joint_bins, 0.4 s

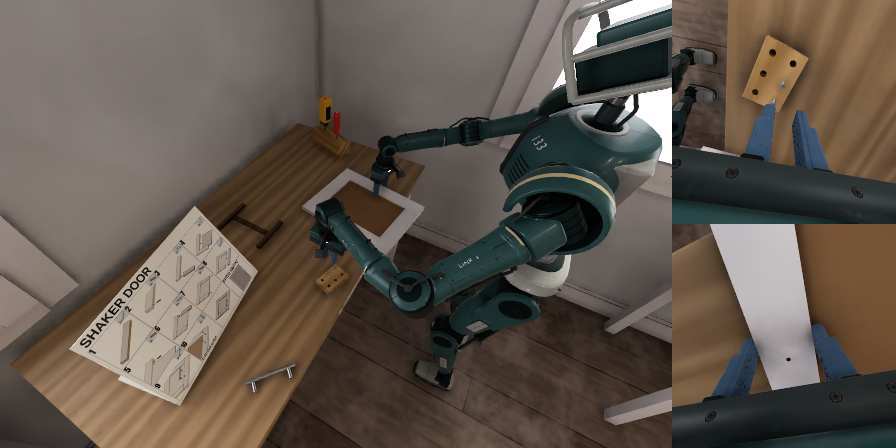R joints 51 17 -63 62 50 -83 45, 532 -131 825, 0 -1 -100, 12 99 -1, 57. L joints 50 47 -56 82 64 -88 -62, 503 318 907, 1 -2 -100, 100 0 1, 20. Torso joints 492. Base. Camera 211 807 1719, 32 -57 -75, -86 -51 2

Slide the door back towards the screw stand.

107 139 130 176 116 113 218 108 128 128 128 128 128 128 128 46 128 128 128 128
